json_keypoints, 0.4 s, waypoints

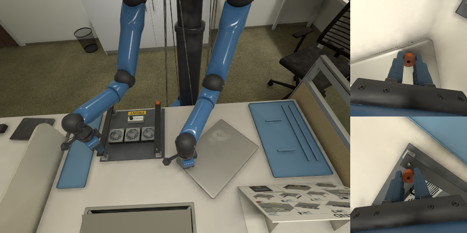R 606 -355 867, 0 0 -100, -59 -81 0, 23. L 605 58 800, 0 0 -100, -93 -38 0, 23. Base. Camera 874 92 1598, -55 -13 -83, -15 99 -6
{"right": {"points": [605.7, -354.7, 986.7, 618.2, -337.4, 866.7, 593.1, -372.0, 866.7]}, "left": {"points": [605.1, 57.3, 919.9, 585.6, 49.6, 799.8, 625.2, 65.7, 800.0]}, "base": [0.0, 0.0, 0.000]}

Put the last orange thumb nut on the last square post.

{"right": {"points": [603.7, -348.7, 996.9, 608.9, -340.4, 876.9, 598.1, -357.4, 876.9]}, "left": {"points": [598.4, 41.7, 934.4, 589.6, 37.6, 814.4, 607.8, 46.0, 814.5]}}
